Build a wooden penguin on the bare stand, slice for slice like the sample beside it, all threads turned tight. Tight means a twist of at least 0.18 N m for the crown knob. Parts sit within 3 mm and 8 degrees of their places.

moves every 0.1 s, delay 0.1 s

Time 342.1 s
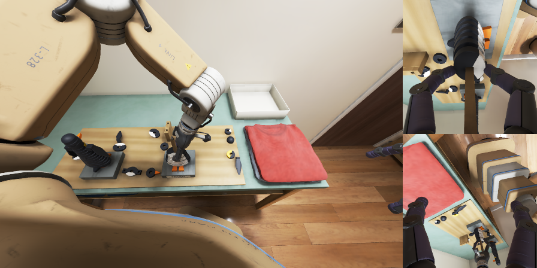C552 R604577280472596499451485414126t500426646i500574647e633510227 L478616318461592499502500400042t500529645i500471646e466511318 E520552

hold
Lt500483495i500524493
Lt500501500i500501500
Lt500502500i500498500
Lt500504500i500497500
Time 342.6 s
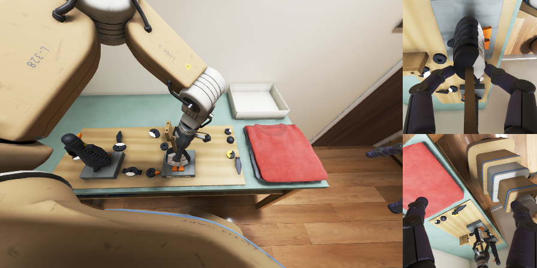C552 R604577280472596499451485414126t500426646i500574647e633510227 L478616318461592499502500400045t500531646i500470646e466511318 E520552

Lt500508500i500492500
Lt500510500i500491500
Lt500506500i500493500
Li500497500
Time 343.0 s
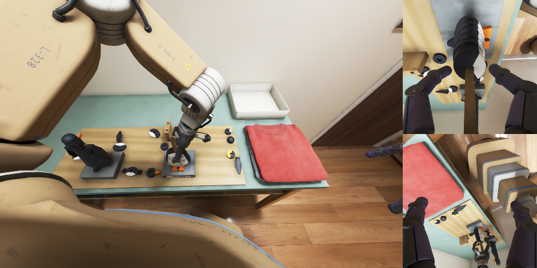C552 R604577280472596499451485414126t500426646i500574647e634510227 L478616318461592499502500400058t500538646i500463646e467511318 E520552

hold
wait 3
L500494499
L503487499e503490493
L498481499500497500500
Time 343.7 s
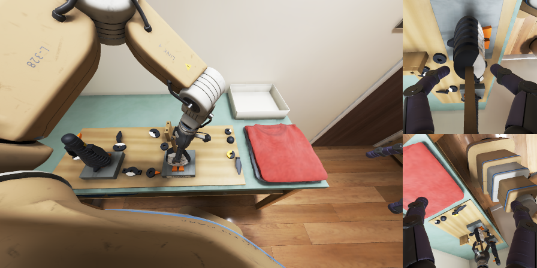C552 R605577280472596499451485414126t500426646i500574647e634510227 L478615318461592499502500400063t500540646i500461646e466511317 E520552

L487478499500493500500
L473481498500486500500
L459487498500477500500
L451493498500470500500e443504517
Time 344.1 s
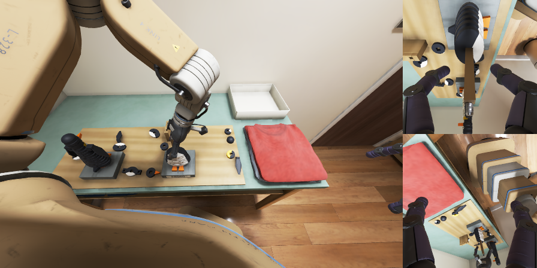C552 R604577280472596499451485414126t500426646i500574647e633510227 L473607317462592495513500401063t500540646i500461646e459504317 E520552

L449496498500467500500e437511515
L449499498499464501500e436512509
L451501500499463501500e438511501
L454504505500462501500e442512496
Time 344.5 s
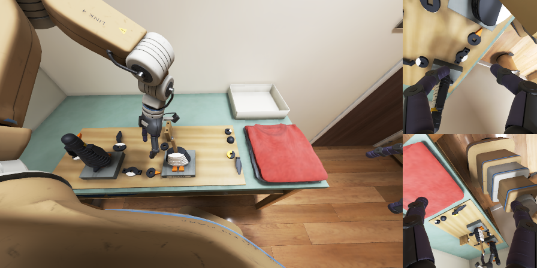C552 R605577280472596499451485414126t500426646i500574647e634510227 L453606316469592478558500418063t500540646i500461646e433507322 E520552

L458508513500462501500e450516494
L468513523500462500500e462524497
L479518530500463500500e477529502
L489521535500462501500
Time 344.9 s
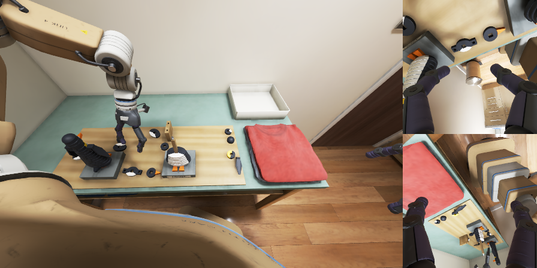C552 R605577280472596499451485414126t500426646i500574647e634510227 L437609322486592463593499463063t500540646i500461646e410514320 E520552

L499522537501463501500
L505522539501463501500e505528510
L507523540501464501500e508529511
L508523540501464500500e513528510
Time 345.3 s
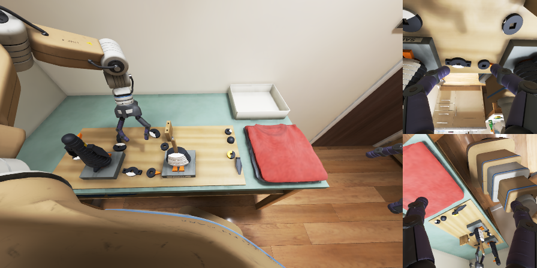C552 R605577280472596499451485414126t500426646i500574647e634510227 L435619337507592460598500518063t500540646i500461646e408526322 E520552

L509523540502467500500e515531510
L508521537502472500500e519531510
L508519531501477500500
L507514524501484500500
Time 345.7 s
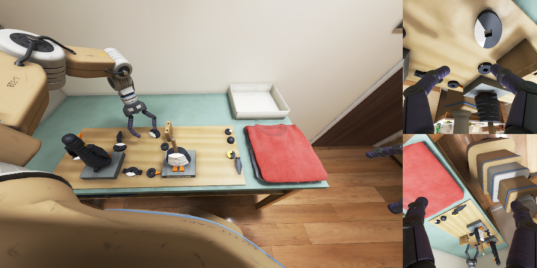C552 R605577279472596499451485414126t500426646i500574647e634510227 L437629354524592468579501562063t500540646i500461646e414539326 E520552

L506510517502490500500
L505505510502495500500
hold
L502499500
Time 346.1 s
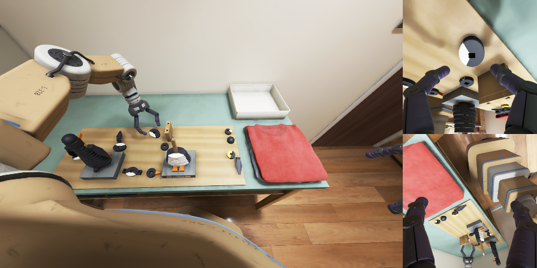C552 R605578279472596499451485414126t500426646i500574647e634510226 L439634362529592473567501575063t500540646i500461646e421545328 E520552

hold
hold
L501507498
L502514498500499500500
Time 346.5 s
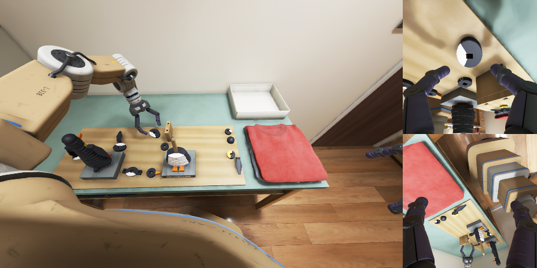C552 R605577279472596499451485414126t500426646i500574647e634510227 L439634363529592474567500575063t500540646i500461646e421545328 E520552

L501515498
L501513498
L500510498
L500507498
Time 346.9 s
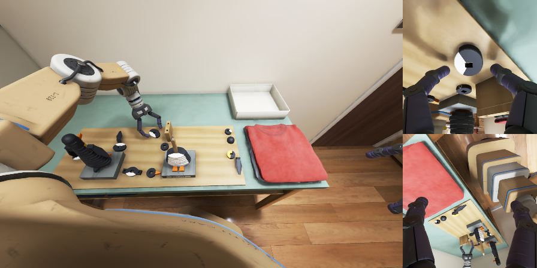C552 R605578279472596499451485414126t500426646i500574647e634510227 L440641363529592474566501575063t500540646i500461646e424550328 E520552

L500503498
hold
Lt500500501
Li500500501
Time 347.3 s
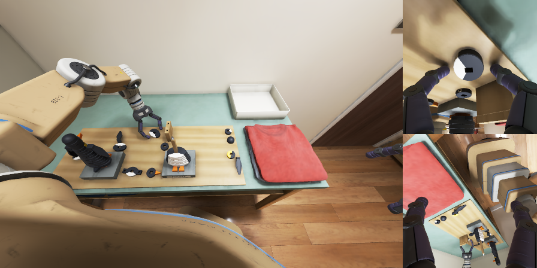C552 R605578280472596499451485414126t500426646i500574647e634510227 L440643363529592474566501575063t500540646i500460646e424552328 E520552

Lt500494501i500506501
Lt500488500i500512500
hold
Lt500489500i500512500
Lt500494500i500505500
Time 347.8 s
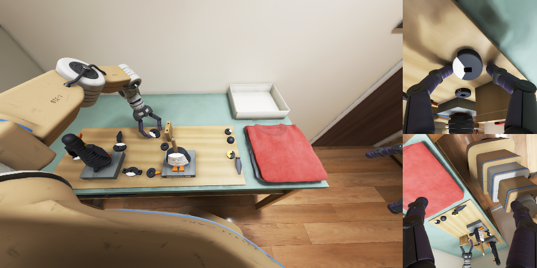C552 R605578280472596499451485414126t500426646i500574647e634510227 L440642363529592474566500575049t500533647i500467647e424552328 E520552

Lt500494499i500505500
Lt500492498i500510498
Lt500478493i500529490
Lt500468487i500544479
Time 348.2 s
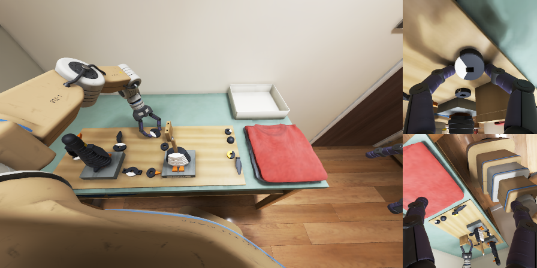C552 R605578280472596499451485414126t500426646i500574647e634510227 L440642363529592474566500575044t500530646i500470647e424552328 E520552

L499501497t500465484i500547475
L499499496
L500490495t500466485i500546476
L502479494500499500500t500467486
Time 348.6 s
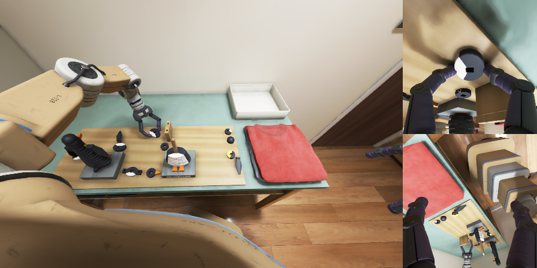C552 R605578279472596499451485414126t500426646i500574647e634510227 L440642363529592474566500575040t500528645i500472646e424552328 E520552

L507466488500495500500
L513458481499492500500
L518451475499489500500
L521450471500486500500e459478480
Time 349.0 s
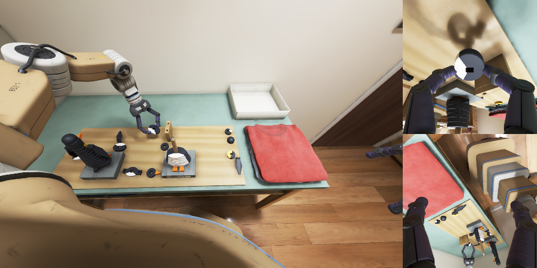C552 R605577279472596499451485414126t500426646i500574647e634510227 L444628358531592477559500581040t500528645i500472646e412542325 E520552

L523450469500484500500e464481480
L525451468499483499500e474484482
L525451468498482499500
L525451467498482499500
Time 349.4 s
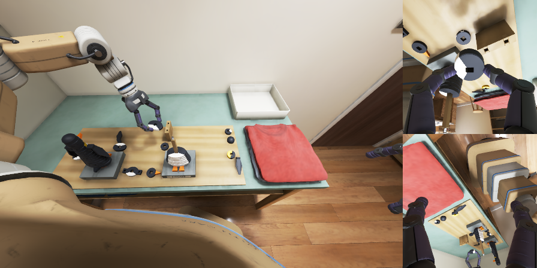C552 R605577280472596499451485414126t500426646i500574647e634510227 L454608346536592486538499592040t500528645i500472646e395534316 E520552

L525454467499482499500e491482489
L527457466498483500500
L530463462498484500500
L532473460498486499500
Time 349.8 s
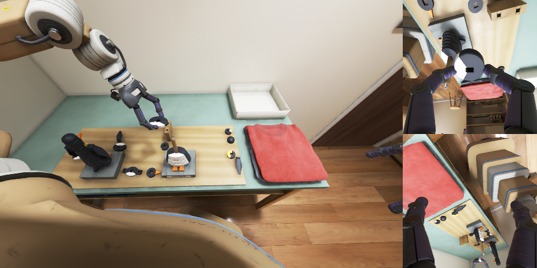C552 R605577280472596499451485414126t500426646i500574647e634510227 L466589333538592496513499599040t500528645i500472646e391527311 E520552

L529487463499489499500
L524499469499492499500
L516507480498496499500
L508510488498498500500
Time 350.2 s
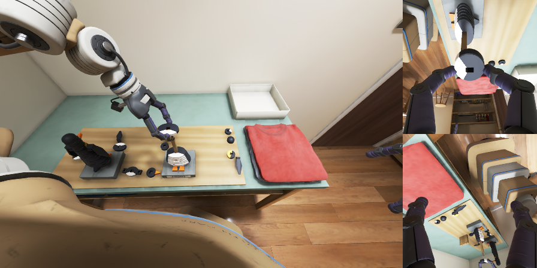C552 R605577280472596499451485414126t500426646i500574647e634510227 L477585319539592502498499600040t500528645i500472646e395522314 E520552

L502506494
hold
hold
hold
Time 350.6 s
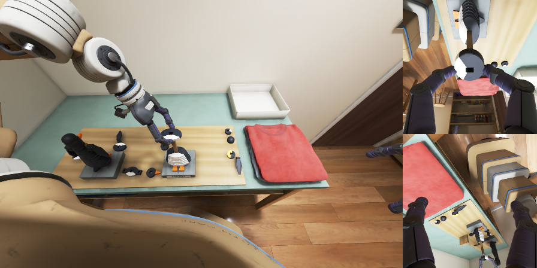C552 R605577280472596499451485414126t500426646i500574647e634510227 L478587318539592501497500600040t500528645i500472646e397522315 E520552

hold
hold
L500499499
L501499499
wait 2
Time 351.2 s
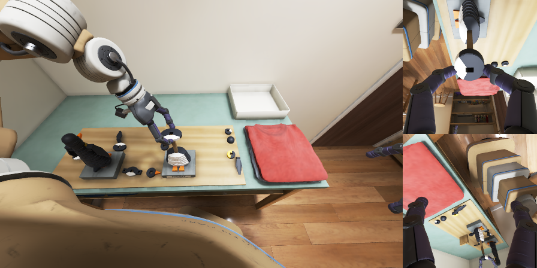C552 R605577280472596499451485414126t500426646i500574647e634510227 L479587318539592501497500600040t500528645i500472646e398522316 E520552

hold
L499501499
L499503499
L499506499
L499508499
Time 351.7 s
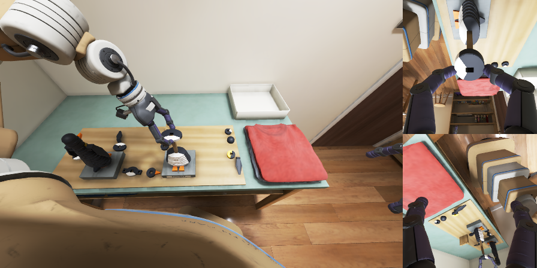C552 R605577280472596499451485414126t500426646i500574647e634510227 L479589318539592501497500600040t500528645i500472646e398523316 E520552

L500509499e501503502
L500511499e502503502
L500518499
L499525499
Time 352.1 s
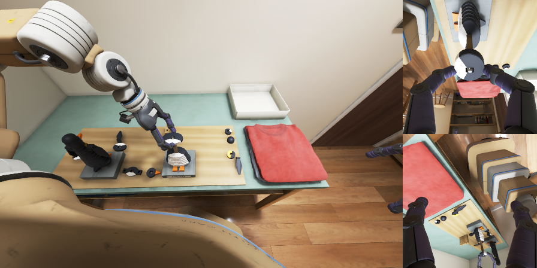C552 R605577280472596499451485414126t500426646i500574647e634510227 L479594318539592501497500600040t500528645i500472646e398524317 E520552

L499531499
L499534499
L500528499
L500520499
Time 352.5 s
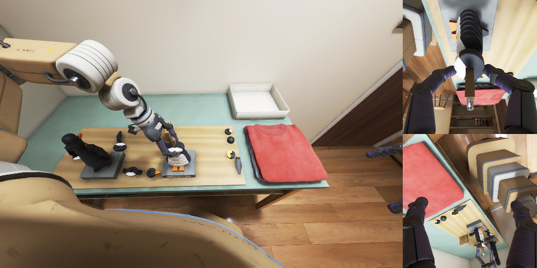C552 R605577280472596499451485414126t500426646i500574647e634510227 L478608318539592500497501600040t500528645i500472646e399532319 E520552

L500512499
L499507499
hold
L500500499
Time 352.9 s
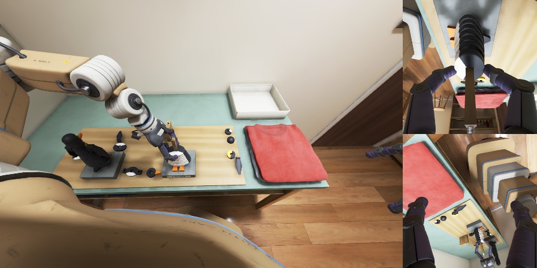C552 R605577280472596499451485414126t500426646i500574647e634510227 L478613318539592501497500600040t500528645i500472646e399536319 E520552

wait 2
Lt500475491i500537484
Lt500491498i500514497
Lt500501500i500499500
Lt500503500i500497500
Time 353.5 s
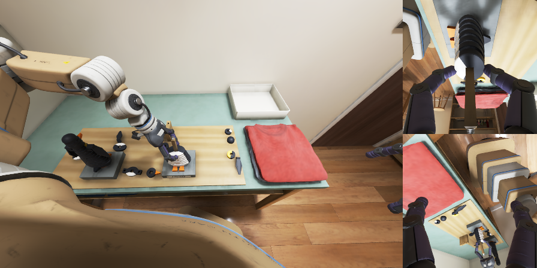C552 R605577280472596499451485414126t500426646i500574647e634510227 L479613318539592501497500600041t500529645i500471646e399537319 E520552

Lt500505500i500496500
Lt500517500i500483500
Lt500517500i500483500
Lt500512500i500487500
